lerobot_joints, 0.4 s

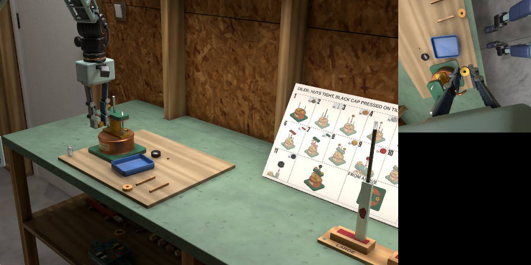R joints 31 33 44 118 -33 42 -57, 450 35 170, -1 1 -100, -100 0 1, 25. Torso joints 428. Base. Camera -304 -1130 650, 66 66 -36, 70 -71 0
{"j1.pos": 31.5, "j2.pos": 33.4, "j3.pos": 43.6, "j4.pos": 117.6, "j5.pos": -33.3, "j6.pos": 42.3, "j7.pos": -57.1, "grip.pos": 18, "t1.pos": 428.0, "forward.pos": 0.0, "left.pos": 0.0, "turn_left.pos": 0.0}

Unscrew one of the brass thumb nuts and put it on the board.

{"j1.pos": 22.3, "j2.pos": 42.1, "j3.pos": 31.0, "j4.pos": 121.2, "j5.pos": -44.7, "j6.pos": 29.0, "j7.pos": -47.2, "grip.pos": 0, "t1.pos": 428.0, "forward.pos": 0.0, "left.pos": 0.1, "turn_left.pos": 0.0}
